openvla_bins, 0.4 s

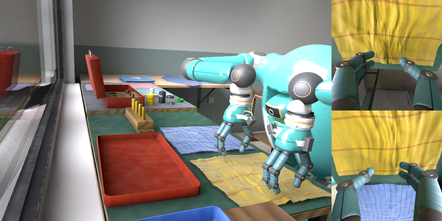R 214 123 806, -7 97 25, -94 2 -34, 56, tips 0 -37 146, 12 36 146, -12 36 147. L 291 177 613, -8 97 25, 94 -1 34, 55, tips 0 37 145, 12 -35 146, -12 -36 146. Base. Camera 349, 6 -97 -25

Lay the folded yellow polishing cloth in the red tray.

128 137 130 128 128 128 113 128 128 128 128 128 128 128 128 128 128 137 131 128 128 128 112 128 128 128 128 128 128 128 128 128 128 128 128
